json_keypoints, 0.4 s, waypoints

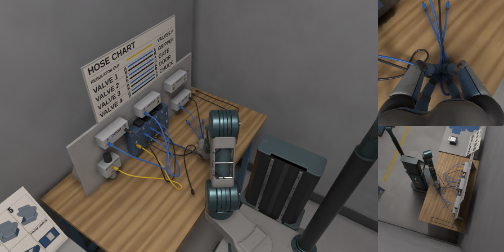R -322 -411 52, -49 -39 -78, 0 89 -45, 4, tips 0 -9 155, 10 0 156, 0 13 157, -13 0 157. Base. Camera 557 41 1146, -62 -39 -69, -54 84 1
{"arm": {"points": [-263.1, -363.8, 145.6, -322.0, -421.3, 57.5, -322.0, -400.3, 46.9], "thumb": [0.0, -9.5, 155.1], "index": [9.8, 0.0, 155.6], "middle": [0.0, 13.1, 157.0], "ring": [-13.0, 0.0, 157.2]}, "base": [0.0, 0.0, 0.000]}

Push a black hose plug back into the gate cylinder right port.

{"arm": {"points": [-138.7, -291.5, 148.8, -193.0, -338.4, 52.0, -191.4, -320.0, 44.3], "thumb": [0.0, 1.3, 148.7], "index": [-9.4, 0.0, 143.4], "middle": [0.0, -9.0, 143.6], "ring": [10.1, 0.0, 142.9]}, "base": [0.2, 0.0, -0.001]}
